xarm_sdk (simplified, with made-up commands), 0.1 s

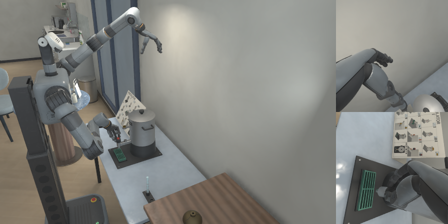R 370 23 158, 26 -35 -90, 51 84 -18, 15, tips 20 32 122, 25 60 123, 6 68 123, -14 43 57. L 628 -22 781, 0 0 -100, -100 0 0, 96, tips 17 13 122, 29 -106 123, 6 -107 125, -18 -107 121. Base. Camera 172 -1392 1115, 34 82 -46, 93 -38 2
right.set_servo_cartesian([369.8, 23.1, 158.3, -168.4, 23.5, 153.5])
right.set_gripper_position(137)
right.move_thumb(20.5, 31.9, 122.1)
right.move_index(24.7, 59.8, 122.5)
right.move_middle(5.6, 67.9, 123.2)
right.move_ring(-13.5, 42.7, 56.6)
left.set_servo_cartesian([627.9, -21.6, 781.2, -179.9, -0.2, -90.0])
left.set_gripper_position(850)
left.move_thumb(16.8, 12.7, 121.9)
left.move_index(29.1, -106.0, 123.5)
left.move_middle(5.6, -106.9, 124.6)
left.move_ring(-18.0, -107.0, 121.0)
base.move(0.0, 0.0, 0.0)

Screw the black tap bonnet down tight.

right.set_servo_cartesian([380.6, 16.1, 158.1, -168.0, 24.5, 146.8])
right.set_gripper_position(4)
right.move_thumb(19.7, 53.3, 114.6)
right.move_index(23.7, 53.0, 120.6)
right.move_middle(5.6, 53.5, 119.2)
right.move_ring(-13.4, 42.7, 56.5)
left.set_servo_cartesian([631.5, -23.9, 779.5, -180.0, -0.1, -90.0])
